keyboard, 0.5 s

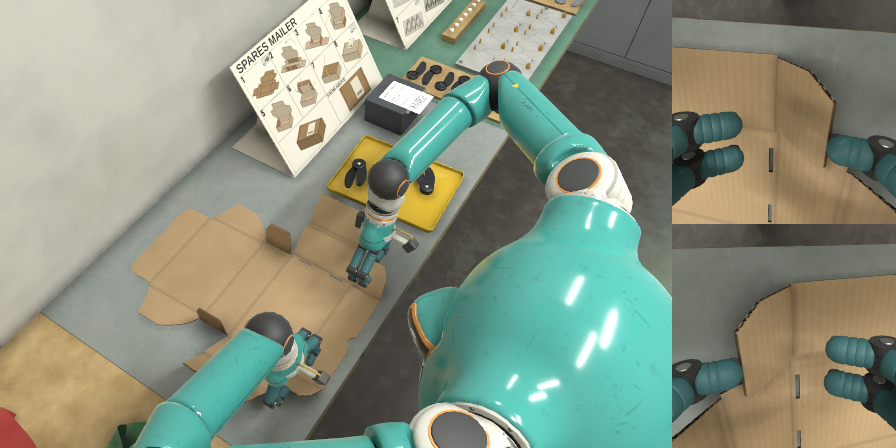R 61 1024 671, -11 98 -17, -51 -21 -84, 47, tips 0 -33 128, 12 32 130, -12 32 130. L -78 1024 448, 10 98 17, -52 20 -83, 48, tips 0 34 128, 12 -32 130, -12 -32 131. Base. Camera 1881, 0 79 61, 100 1 0

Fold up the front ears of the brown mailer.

R> a15 r20 s25 k13 j8 x5 thumb 0 -2 1 L> d16 r20 w25 i13 l8 x8 thumb 0 0 2
